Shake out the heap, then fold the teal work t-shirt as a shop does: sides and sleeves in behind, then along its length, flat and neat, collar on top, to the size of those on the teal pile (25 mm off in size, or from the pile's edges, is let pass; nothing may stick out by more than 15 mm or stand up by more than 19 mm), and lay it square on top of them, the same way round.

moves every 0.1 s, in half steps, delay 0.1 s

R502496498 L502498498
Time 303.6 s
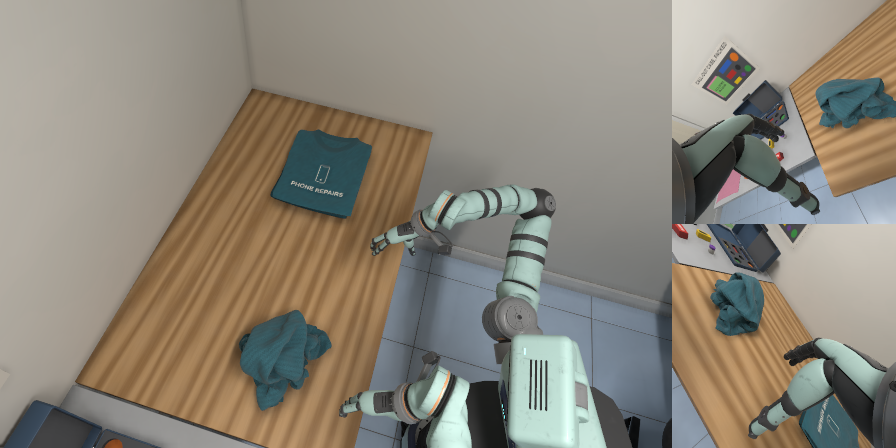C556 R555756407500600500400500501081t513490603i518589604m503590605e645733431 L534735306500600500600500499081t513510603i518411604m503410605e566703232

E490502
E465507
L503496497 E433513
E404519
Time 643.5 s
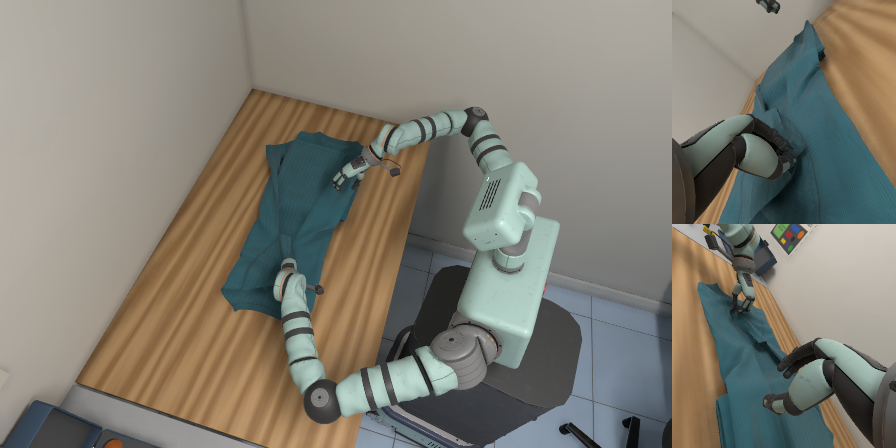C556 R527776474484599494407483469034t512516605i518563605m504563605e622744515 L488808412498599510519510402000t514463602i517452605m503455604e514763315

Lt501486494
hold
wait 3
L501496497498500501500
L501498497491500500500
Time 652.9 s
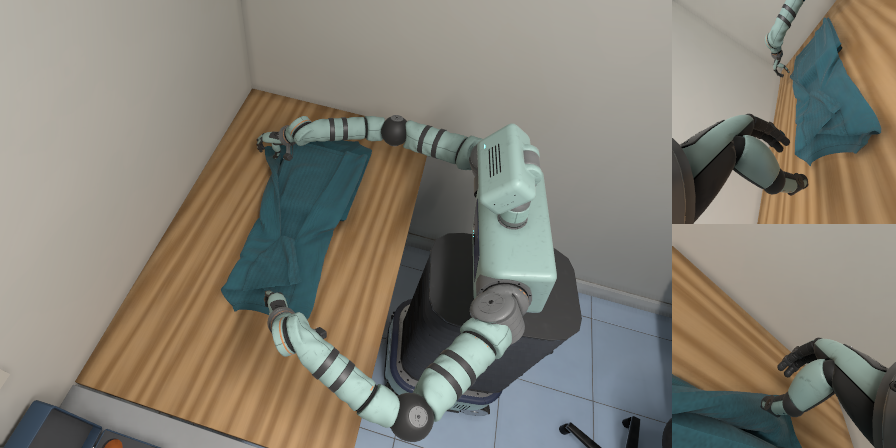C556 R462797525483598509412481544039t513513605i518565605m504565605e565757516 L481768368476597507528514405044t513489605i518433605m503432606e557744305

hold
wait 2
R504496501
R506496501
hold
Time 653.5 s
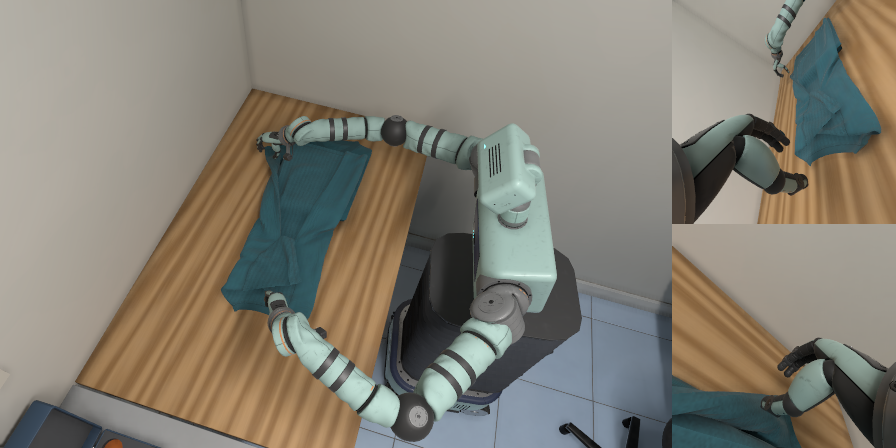C556 R462797525483598509412481544039t513513605i518565605m504565605e565757517 L481768368476597507528514405044t513489605i518433605m503432606e557744305

hold
hold
R502498500508490497500t500501500m500499500
R502500500517480493500i500499500
R502500500521476491500
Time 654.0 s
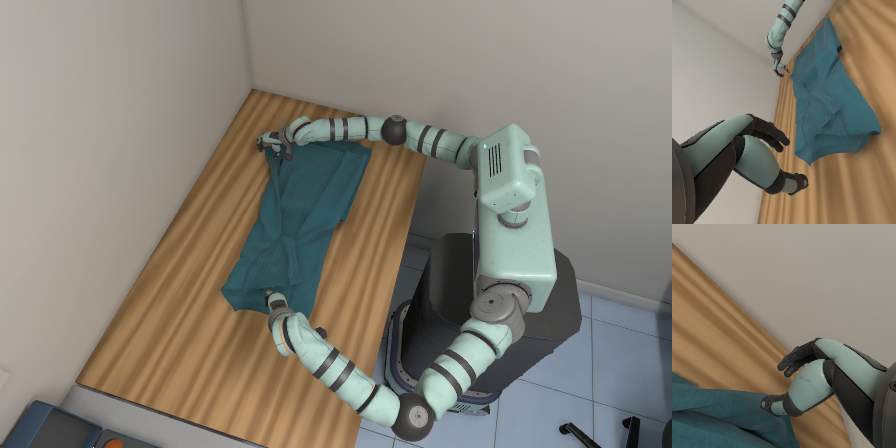C556 R462797525484598512410481538039t513514605i518565605m504565605e565756516 L481768368476597507528514405044t513489605i518433605m503432606e557744305

R504500499519476491500
R504500497519476491500t500505500i500497500m500498500
R504502497519476491500t500502500i500498500
R502502500519476491500t500506499i500496499m500498499
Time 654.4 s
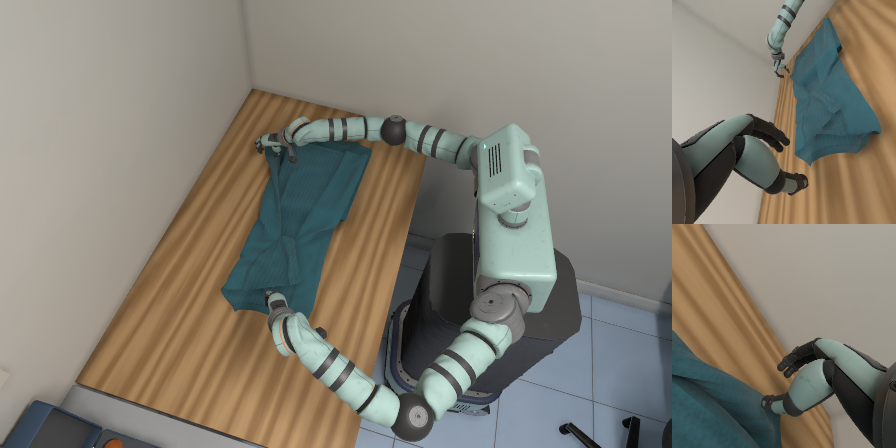C556 R462798525487596524403483518034t513516605i518563605m504564605e564756516 L481768368476597507528514405044t513489605i518433605m503432606e557744305

R502500500519476491500t499500500i500499500m500499500
R504500499519476491500
R504502499519476493500t500499500m500499500
R504502499519476493500m500499500
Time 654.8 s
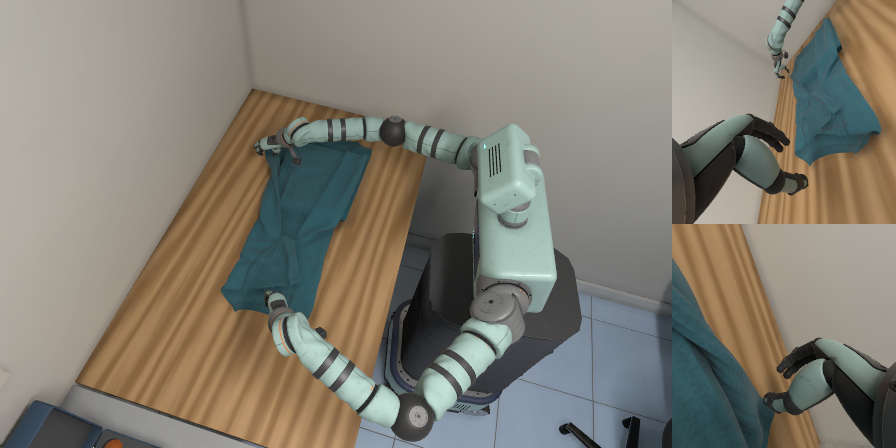C556 R461799526488592536401488497032t513517604i518561605m504562605e564756515 L481768368476597507528514405044t513489605i518433605m503432606e557744305

R504500499519476491500t500501500i500499500m500498500
R504500497519476491500t500505500i500497500m500499500
R504502497521476491500t500501500i500498500m500498500
R504502499521476491500t500505499i500496499
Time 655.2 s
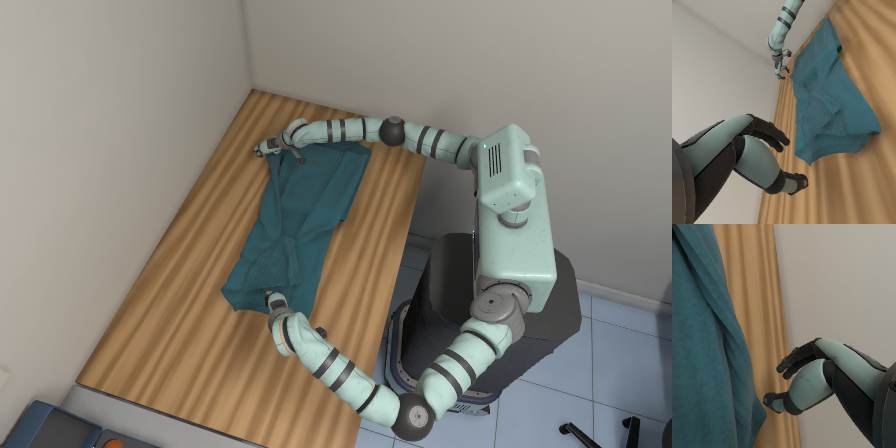C556 R461800526486587548403497477028t513520604i518560605m504561605e563756514 L481768368476597507528514405044t513489605i518433605m503432606e557744305

R504500499519476491500t500499500i500499500
R506500499519478491500t500499500
R506502499517478493500
R504500499510486497500
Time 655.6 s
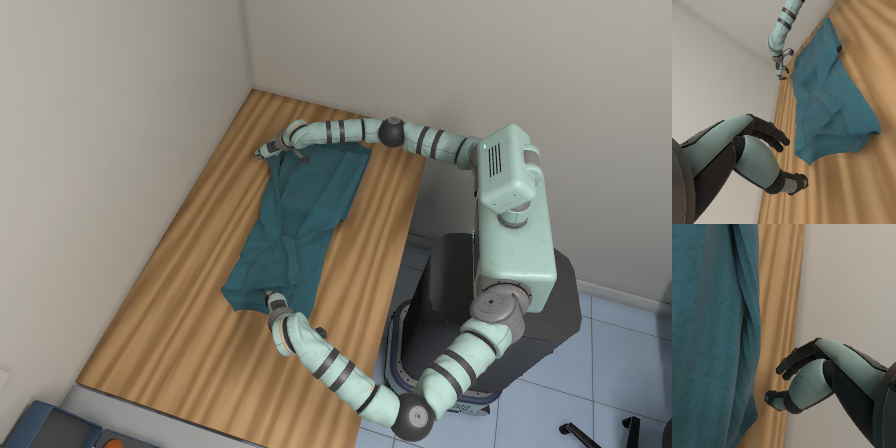C556 R461801526482580558409508460026t513520604i518558605m504559605e563756513 L481768368476597507528514405044t513489605i518433605m503432606e557744305

hold
hold
hold
R506506497504500497500i500501500
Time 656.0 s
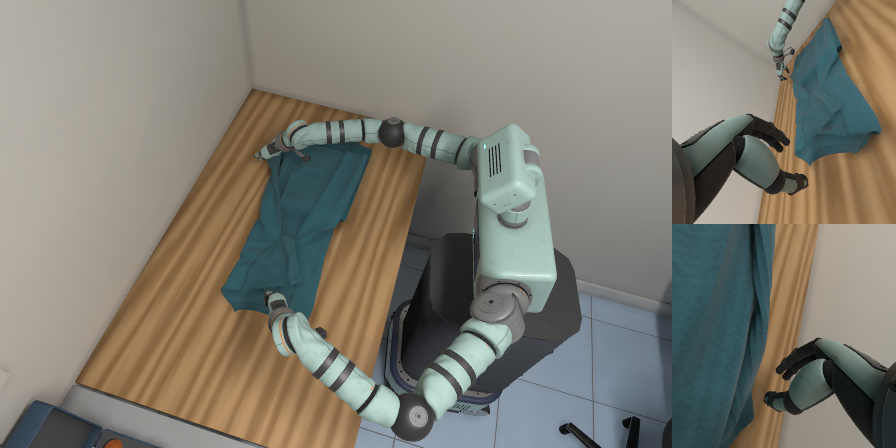C556 R461801526481578559410510457027t513520604i518558605m504559605e563756513 L481768368476597507528514405044t513489605i518433605m503432606e557744305

R507516493506500497500t500499500
R507520491508500497500
R505520493507500495500e491502477
R506516497e492502483
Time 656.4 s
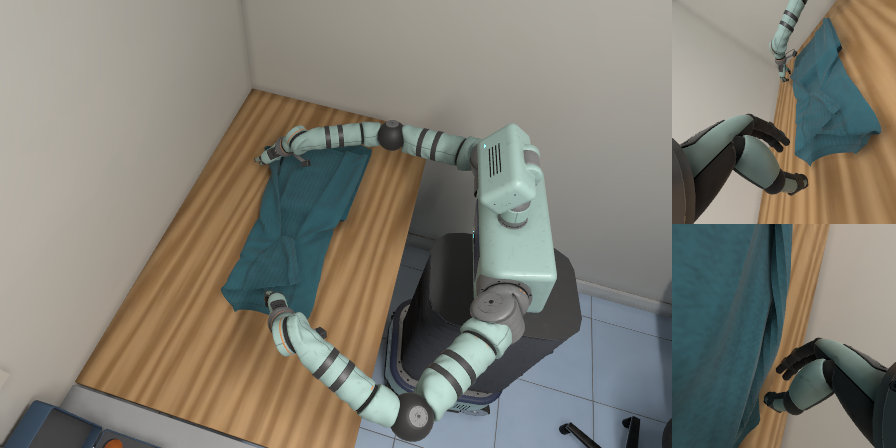C556 R461806525483576563411515457028t513519604i518559605m504559605e561757511 L481768368476597507528514405044t513489605i518433605m503432606e556744305

R508514499e497508490
R510516501e499510492
R510514501
R508508501
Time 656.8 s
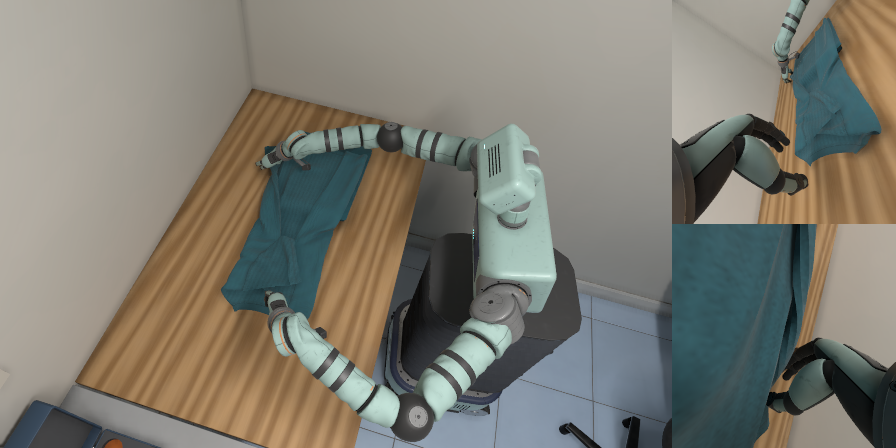C556 R462810525483576563411516458028t513519604i518559605m504559605e562758511 L481768368476597507528514405044t513489605i518433605m503432606e557744305

hold
R504496499
hold
Rt500502500i500498500m500498500
Rt500504500m500499500
R506496501t500501500m500499500
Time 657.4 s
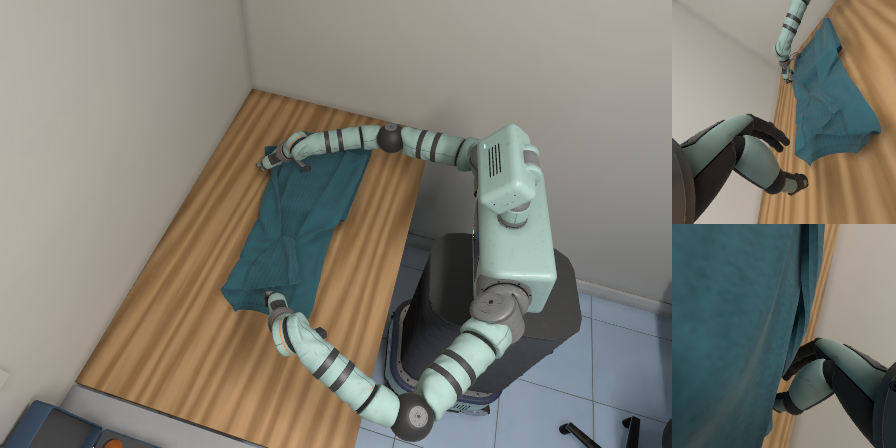C556 R462811525483576563411516458025t513520604i518558605m504558605e562759511 L481768368476597507528514405044t513489605i518433605m503432606e557744305

R508496501t500501500i500499500
R508496501t501507499i500495499m500497500
R508496501t500503500i500496500m500496500
R508496501t500503500m500499500
